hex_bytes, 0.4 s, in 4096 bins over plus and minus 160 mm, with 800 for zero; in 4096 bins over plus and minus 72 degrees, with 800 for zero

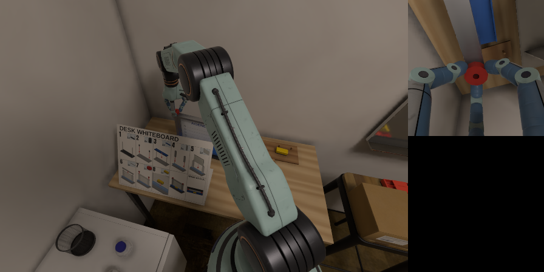R -136 574 668, 0 100 0, -89 0 -45, 26, tips 0 -21 146, 19 10 147, -17 11 147. Base. Camera 805, 0 75 66, 100 0 0

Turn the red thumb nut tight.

807804802802801D7BEC280080080080080080080C7F57F9800800800
